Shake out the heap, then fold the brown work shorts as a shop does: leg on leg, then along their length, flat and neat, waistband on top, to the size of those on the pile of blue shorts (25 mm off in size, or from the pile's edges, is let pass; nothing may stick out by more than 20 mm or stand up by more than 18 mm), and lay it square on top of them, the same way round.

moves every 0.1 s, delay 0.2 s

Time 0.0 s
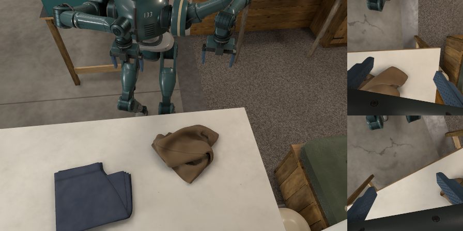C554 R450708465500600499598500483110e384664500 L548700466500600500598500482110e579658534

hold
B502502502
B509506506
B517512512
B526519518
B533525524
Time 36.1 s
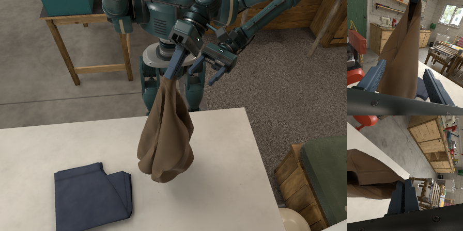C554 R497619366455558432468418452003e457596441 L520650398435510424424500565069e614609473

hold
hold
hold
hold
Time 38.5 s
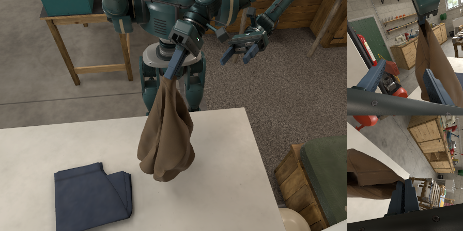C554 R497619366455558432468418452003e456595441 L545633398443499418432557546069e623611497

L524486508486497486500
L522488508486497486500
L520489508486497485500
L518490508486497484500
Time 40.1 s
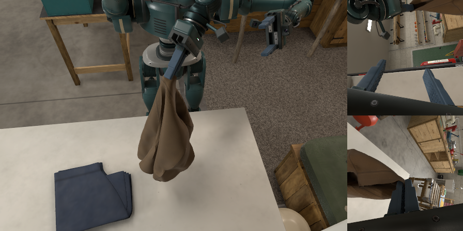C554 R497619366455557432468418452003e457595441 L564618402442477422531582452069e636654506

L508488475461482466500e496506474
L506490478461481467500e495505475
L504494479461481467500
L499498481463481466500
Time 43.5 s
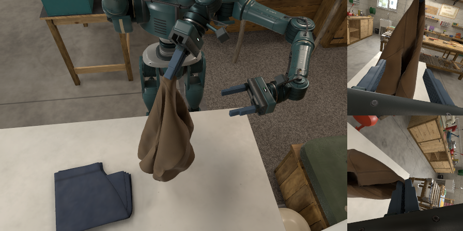C554 R497619366455558432468418452003e456595441 L540652373402509480480500598069e617649455

L464503493500501500500
L465503494500502500495
L466502494e482496484
L466502494500501500500e481496484
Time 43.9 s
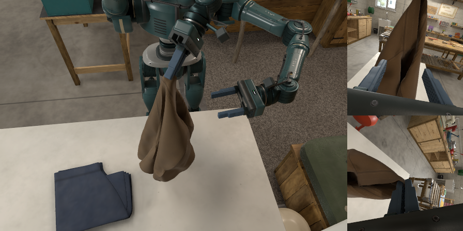C554 R497619366455558432468418452003e456595441 L529653371402509482482500598066e612650450

Re501499502 L465502493500502500500
L468502494
L480501497
L495501499500500500500
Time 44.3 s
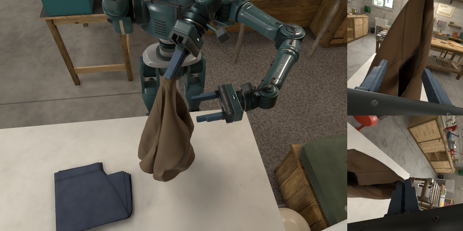C554 R497619366455558432468418452003e457596441 L514654368402509485485500599063e603649443

hold
hold
hold
hold
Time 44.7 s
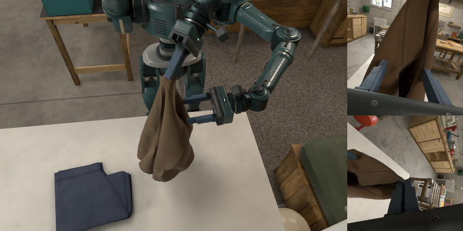C554 R497619366455558432468418452003e457595441 L509654367401509485485500599063e600649441

hold
hold
hold
hold
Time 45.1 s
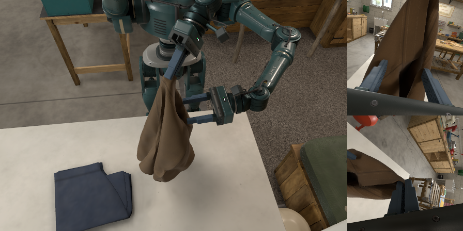C554 R497619366455558432468418452003e457595441 L509654367401509485485500599063e600649441

hold
hold
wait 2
L500500501493500500500
L500501502485499500497
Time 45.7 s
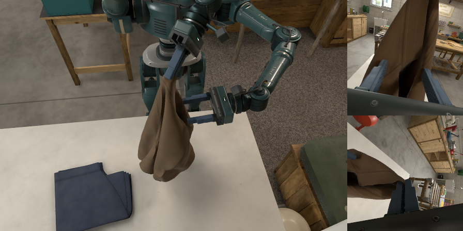C554 R497619366455558432468418452003e457595441 L509654367401509485485500599063e600649441

L500502503482499500500
L500501503482499500500
L500500502483499500500
L500500501482499500500
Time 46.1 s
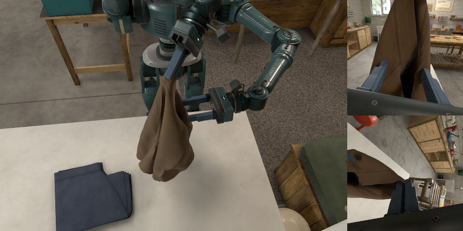C554 R497619366455558432468418452003e457595441 L509655368402505482484524596060e602654442

L500500501482498500500
L500501502482498500500
L500500502482499500500
L500499501483499500500
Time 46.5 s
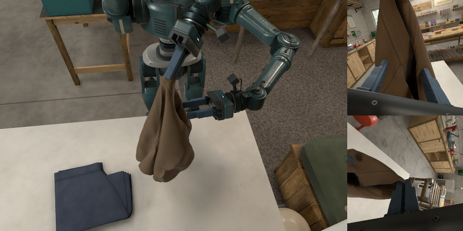C554 R497619366455558432468418452003e457595441 L509655369402500479482547587060e603658443

L500499501483499500500
L500500501482499499500
L500499501482499499500
L499499501482499500497
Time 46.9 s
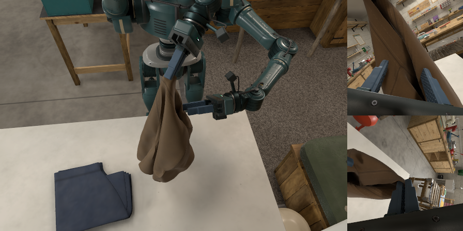C554 R497619366455558432468418452003e457595441 L510655369403495478480568571060e604664444

L499499501483499500500e497509500
L500499501483499500500
L500499501482499500500
L500500501482499500500
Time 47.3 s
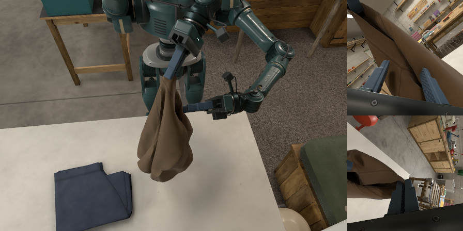C554 R497619366455557432468418452003e457595441 L510654370403489478480586546057e602670445

L500499501483499500500
L499499501484499500500
L497499500490500500500
L494498498497500500500e492506497
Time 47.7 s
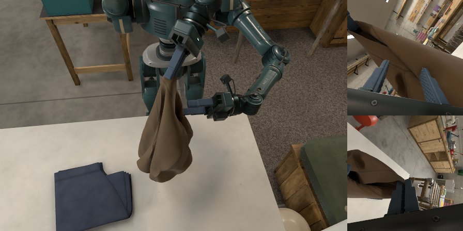C554 R497619366455558432468418452003e457595441 L510654370403484480479595524057e601674445

L489498498
L485497498
L481496496
L479496496
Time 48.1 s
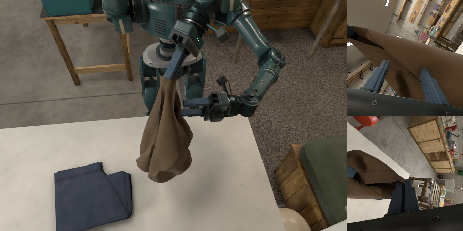C554 R497619366455558432468418452003e457595441 L505653369403483480479596519057e596676443

L478496496
L479496496
L487497498
L496499499
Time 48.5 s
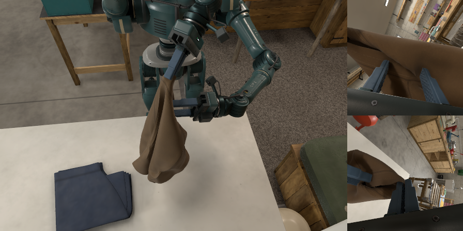C554 R497619366455557432468418452003e457595441 L496651367403483481479596519057e589675439

hold
hold
hold
hold
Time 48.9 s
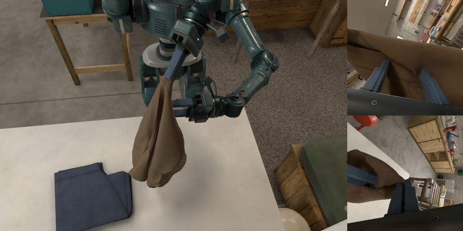C554 R497619366455557432468418452003e457595441 L495651367403483480479596519057e589675438

hold
hold
hold
hold
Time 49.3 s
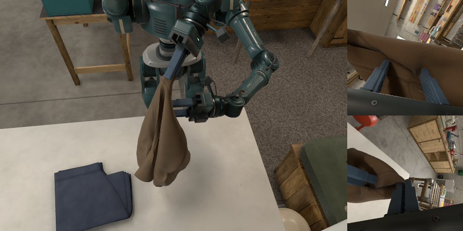C554 R497619366455557432468418452003e457595441 L495651367403483480479596519057e589675438

hold
hold
hold
hold
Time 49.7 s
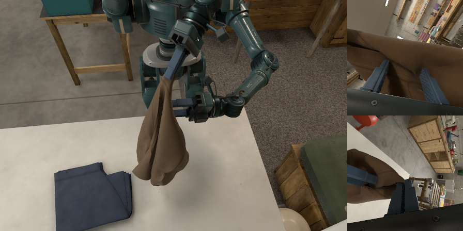C554 R497619366455557432468418452003e457595441 L495651367403483480479596519057e589675438

hold
hold
hold
hold
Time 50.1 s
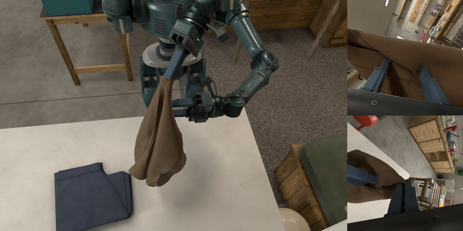C554 R497619366455557432468418452003e457595441 L495651367403483480479596519057e589675438

hold
hold
hold
hold
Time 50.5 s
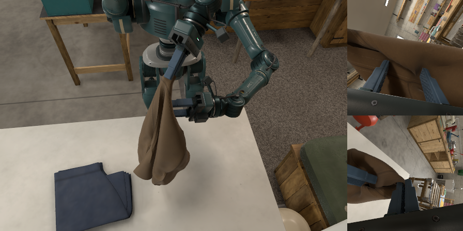C554 R497619366455557432468418452003e457595441 L495651367403483480479596519057e589675438

hold
hold
hold
hold
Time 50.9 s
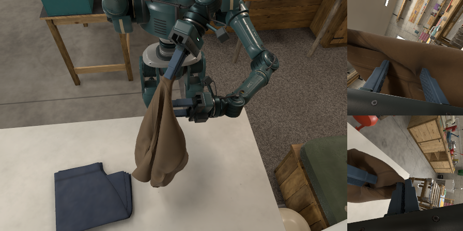C554 R497619366455557432468418452003e457595441 L495651367403483480479596519057e589675438

hold
hold
hold
hold
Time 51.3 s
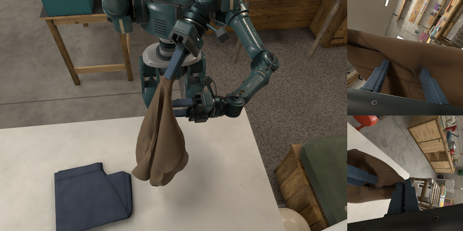C554 R497619366455557432468418452003e457595441 L495651367403483480479596519057e589675438

hold
hold
hold
hold
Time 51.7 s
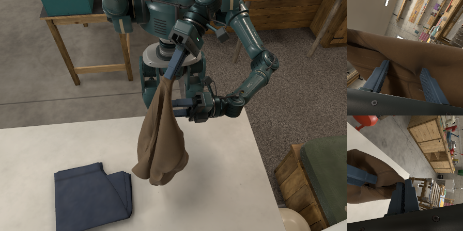C554 R497619366455557432468418452003e457595441 L495651367403483480479596519057e589675438

hold
hold
hold
hold
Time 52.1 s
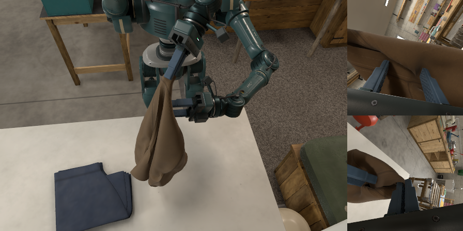C554 R497619366455557432468418452003e457595441 L495651367403483480479596519057e589675438

hold
hold
hold
hold
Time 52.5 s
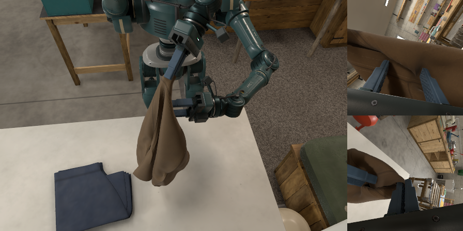C554 R497619366455557432468418452003e457595441 L495651367403483480479596519057e589675438

hold
hold
hold
hold
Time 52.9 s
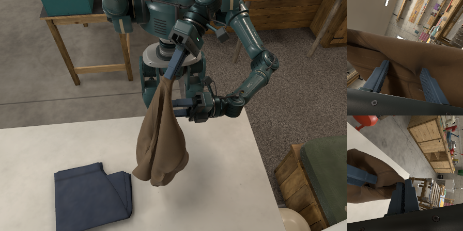C554 R497619366455557432468418452003e457595441 L495651367403483480479596519057e589675438

hold
hold
hold
hold
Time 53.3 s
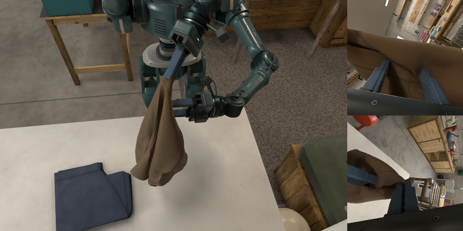C554 R497619366455557432468418452003e457595441 L495651367403483480479596519057e589675438

hold
hold
hold
hold
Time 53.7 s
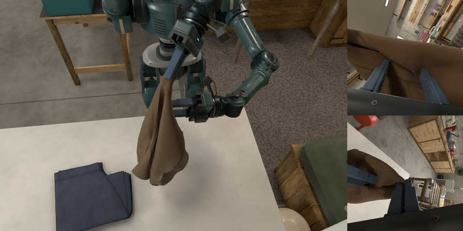C554 R497619366455557432468418452003e457595441 L495651367403483480479596519057e589675438

hold
hold
hold
hold
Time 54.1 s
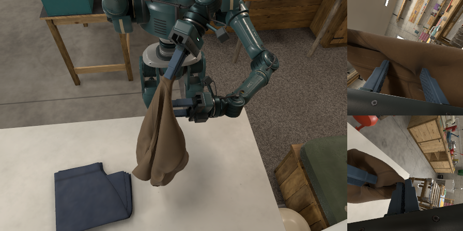C554 R497619366455557432468418452003e457595441 L495651367403483480479596519057e589675438

hold
hold
L513502501506500497503
L526504502513500494505
L528504502517500493500
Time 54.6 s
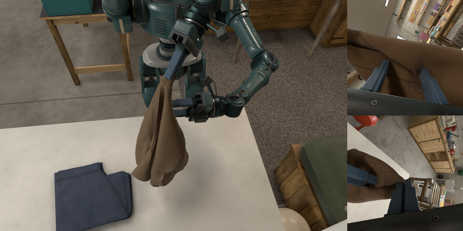C554 R497619366455557432468418452003e457595441 L495651367403484480480596520057e589675438

L521503501517501493500
L514502499516501493500e511472500
L509501498515501493504e506474499
L507499497515501493500
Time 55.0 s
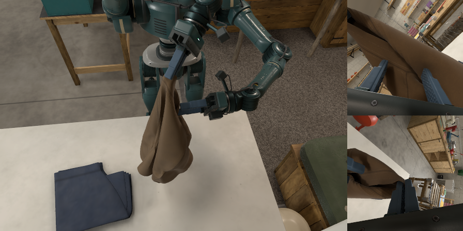C554 R497619366455558432468418452003e457595441 L506653367402501479491588546062e599664441

L506498495515501493500
L505496494515501493500
L505494493515501493505
L504493492515500493500
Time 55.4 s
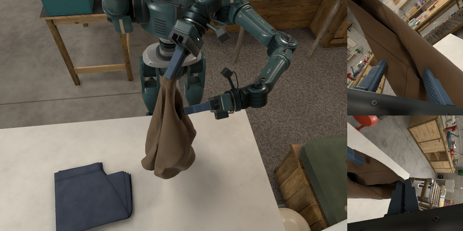C554 R497619366455558432468418452003e457595441 L509652366402514482500578563066e599656440

L504492491515500493503
L504490490515501493500
L503489490514501493500
L501493494508500496500
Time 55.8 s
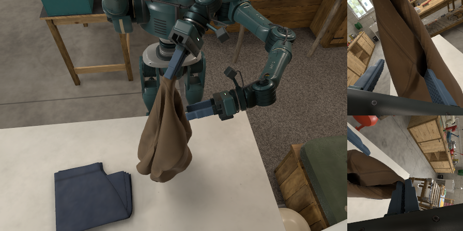C554 R497619366455557432468418452003e457595441 L510649362404527489508561579074e593646437

hold
L501500500500500500500
hold
hold
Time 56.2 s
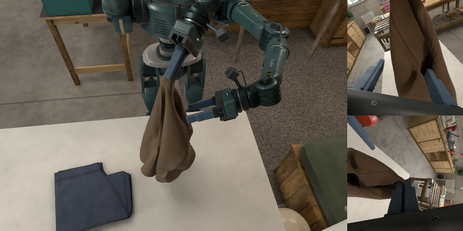C554 R497619366455557432468418452003e457595441 L511647360406533492511552585074e586641434

hold
hold
L499500501
hold
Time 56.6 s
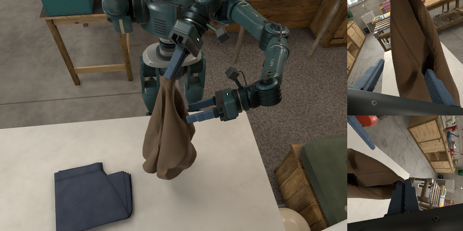C554 R497619366455558432468418452003e457595441 L511646360406533492511552585074e586641434

hold
hold
hold
hold
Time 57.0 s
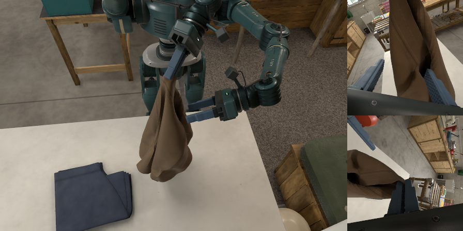C554 R497619366455558432468418452003e457595441 L511646360406533492511552585074e586641434

hold
hold
hold
hold
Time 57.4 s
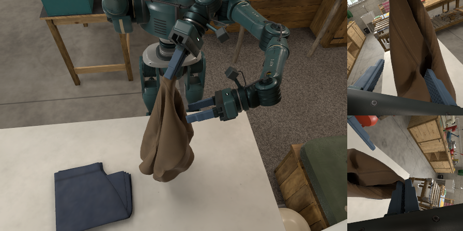C554 R497619366455558432468418452003e457595441 L511647360406533492511552585074e586641434

hold
hold
hold
hold
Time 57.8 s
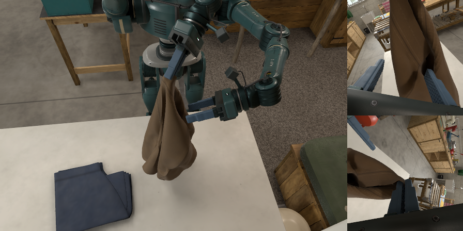C554 R497619366455558432468418452003e457595441 L511647360406533492511552585074e586641434

hold
hold
hold
hold
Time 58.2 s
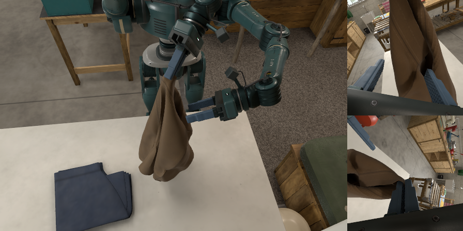C554 R497619366455558432468418452003e457595441 L511647360406533492511552585074e586641434

hold
hold
hold
hold
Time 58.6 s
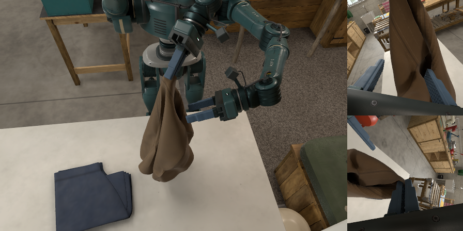C554 R497619366455558432468418452003e457595441 L511646360406533492511552585074e586641434

hold
hold
hold
hold
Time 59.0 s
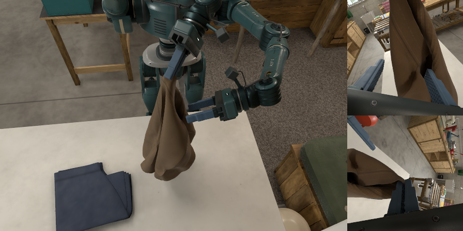C554 R497619366455558432468418452003e457595441 L511646360406533492511552585074e586641434

hold
hold
hold
hold
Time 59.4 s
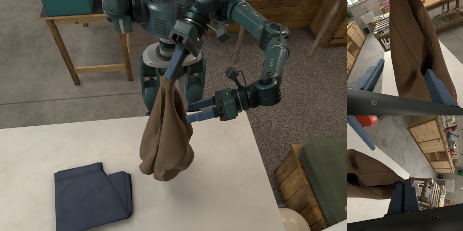C554 R497619366455558432468418452003e457595441 L511646360406533492511552585074e586641434

hold
hold
hold
hold
